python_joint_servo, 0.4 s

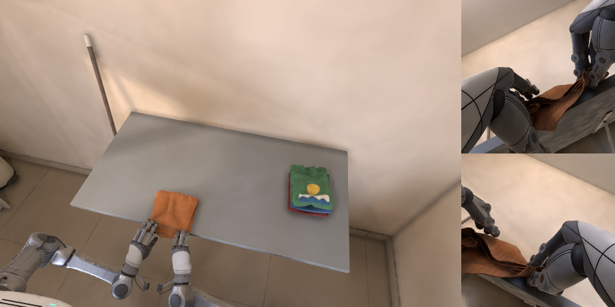R joints 22 42 -79 108 -90 -74 119, 491 -73 10, 93 25 -28, 27 5 96, 3, tips 17 39 135, 27 56 136, 3 58 138, -11 53 132. L joints 36 34 -100 97 -85 -95 123, 486 40 -19, 95 -24 -18, -18 3 -98, 104, tips 9 10 133, 25 -111 135, 7 -112 136, -12 -112 131. Torso joints 691. Base. Camera 104 -354 1104, 60 13 -79, 22 -97 1
right.servo_j([0.389, 0.730, -1.385, 1.883, -1.564, -1.286, 2.082])
right.gripper.move(0.003)
right.move_thumb(0.017, 0.039, 0.135)
right.move_index(0.027, 0.056, 0.136)
right.move_middle(0.003, 0.058, 0.138)
right.move_ring(-0.011, 0.053, 0.132)
left.servo_j([0.632, 0.594, -1.740, 1.689, -1.489, -1.654, 2.149])
left.gripper.move(0.104)
left.move_thumb(0.009, 0.010, 0.133)
left.move_index(0.025, -0.111, 0.135)
left.move_middle(0.007, -0.112, 0.136)
left.move_ring(-0.012, -0.112, 0.131)
torso.move(0.691)
base.move(0.000, 0.000, 0.000)

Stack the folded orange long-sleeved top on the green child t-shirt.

right.servo_j([0.387, 0.730, -1.386, 1.882, -1.561, -1.285, 2.082])
right.gripper.move(0.000)
right.move_thumb(0.022, 0.078, 0.115)
right.move_index(0.018, 0.032, 0.124)
right.move_middle(0.005, 0.042, 0.129)
right.move_ring(-0.011, 0.051, 0.131)
left.servo_j([0.660, 0.601, -1.719, 1.680, -1.459, -1.624, 2.166])
left.gripper.move(0.103)
left.move_thumb(0.009, 0.008, 0.134)
left.move_index(0.025, -0.110, 0.135)
left.move_middle(0.007, -0.111, 0.136)
left.move_ring(-0.012, -0.111, 0.131)
